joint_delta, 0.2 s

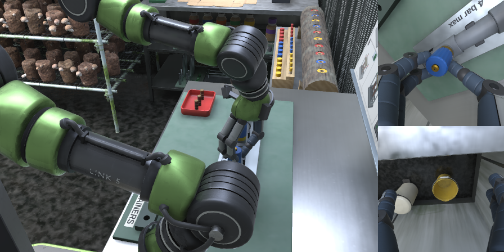R joints 5 44 32 -3 -116 -5, 626 -272 87, 0 0 -100, 100 0 0, 126, tips 0 -75 146, 12 74 147, -12 74 147. L joints -16 44 40 -22 -74 -113, 685 54 114, -20 -20 -96, 65 70 -29, 19, tips 0 18 144, 12 -22 147, -12 -15 145. Torso joints 829. Base. Camera 728 -549 617, -20 79 -58, 98 21 -4

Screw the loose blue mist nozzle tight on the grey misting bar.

R500498505500498500500 L504488521514500479485t500482493i500520492m500511495 B500500500
